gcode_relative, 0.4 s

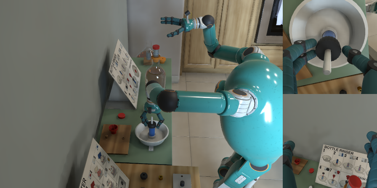R 521 -136 492, 83 55 -7, 55 -82 16, 126, tips 0 -75 146, 12 74 147, -12 74 147. L 459 208 94, 0 0 -100, -100 2 0, 46, tips 0 31 146, 12 -32 147, -12 -32 147. Base. Camera -62 1506 1269, 34 -75 -57, -91 -40 -1

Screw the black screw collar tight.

T2 G91 G1 X1.1 Y-1.3 Z0.3 A-0.1 B-0.2 C51.1 S46.6
T2 M100 (thumb) 0.0 1.1 0.0
T2 M100 (middle) 0.0 1.7 0.0
